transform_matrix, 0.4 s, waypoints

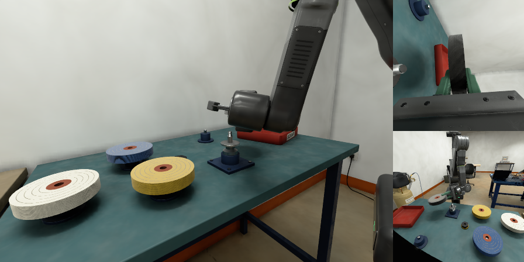R 501 -48 166, 49 -86 -14, -1 -17 99, 26. Camera 201 490 243, 69 -69 -22, -72 -69 -5
matrix: 0.872 -0.014 0.490 0.501 0.481 -0.166 -0.861 -0.048 0.093 0.986 -0.138 0.166; gripper: 0.026

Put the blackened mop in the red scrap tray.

matrix: 0.987 -0.095 0.128 0.521 0.090 -0.335 -0.938 -0.169 0.132 0.937 -0.322 0.173; gripper: 0.000
